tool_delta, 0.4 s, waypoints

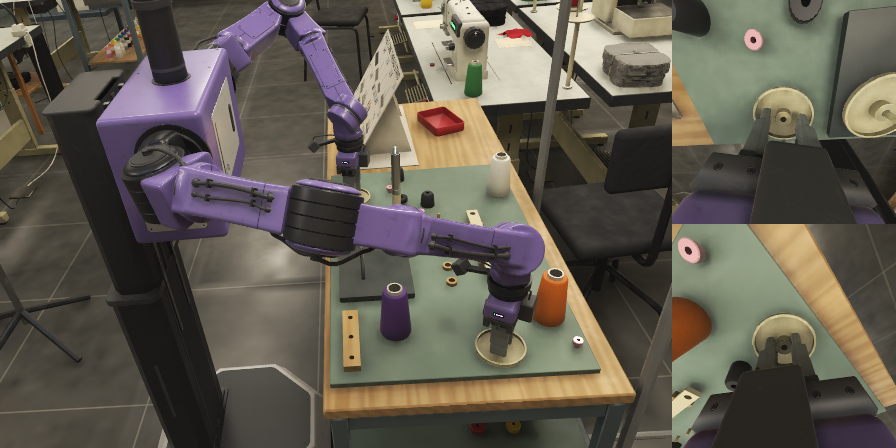R 232 759 698, 0 100 0, -49 0 -87, 23. L -16 750 1228, 0 100 0, -25 0 -97, 37. Base. Camera 1589, -4 57 82, 100 8 0

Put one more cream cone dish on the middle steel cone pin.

R500500501500500500477 L500500508500500500500 B500500500
